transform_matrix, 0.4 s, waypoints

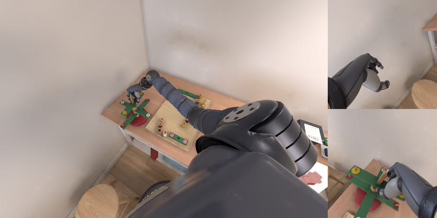R 612 -227 172, -7 27 -96, 91 42 5, 16, tips 16 25 124, 15 67 126, 7 46 62, -10 43 56, -22 42 51. L 342 405 256, 26 0 -97, -97 0 -26, 26, tips 15 -18 124, 15 -75 126, 7 -44 74, -10 -40 66, -22 -39 60. Base. Head -40 54. Camera 107 -47 781, 45 -38 -81, -64 -77 0
right matrix: -0.418 0.905 -0.074 0.612 0.867 0.422 0.265 -0.227 0.271 0.047 -0.961 0.172; gripper: 0.016; thumb: 0.016 0.025 0.124; index: 0.015 0.067 0.126; middle: 0.007 0.046 0.062; ring: -0.010 0.043 0.056; little: -0.022 0.042 0.051
left matrix: -0.001 -0.965 0.261 0.342 -1.000 -0.001 -0.005 0.405 0.005 -0.261 -0.965 0.256; gripper: 0.026; thumb: 0.015 -0.018 0.124; index: 0.015 -0.075 0.126; middle: 0.007 -0.044 0.074; ring: -0.010 -0.040 0.066; little: -0.022 -0.039 0.060
base: 0.000 0.000 0.000
head: -0.698 0.942

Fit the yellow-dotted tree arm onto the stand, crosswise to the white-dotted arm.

right matrix: -0.413 0.908 -0.071 0.611 0.870 0.416 0.265 -0.227 0.271 0.048 -0.962 0.155; gripper: 0.001; thumb: 0.016 0.037 0.121; index: 0.017 0.053 0.122; ring: -0.010 0.044 0.055; little: -0.021 0.042 0.051
left matrix: -0.001 -0.965 0.261 0.341 -1.000 -0.001 -0.005 0.405 0.005 -0.261 -0.965 0.256; thumb: 0.015 -0.019 0.124; middle: 0.006 -0.044 0.074; little: -0.021 -0.039 0.060
base: 0.000 0.000 -0.001
head: -0.696 0.941
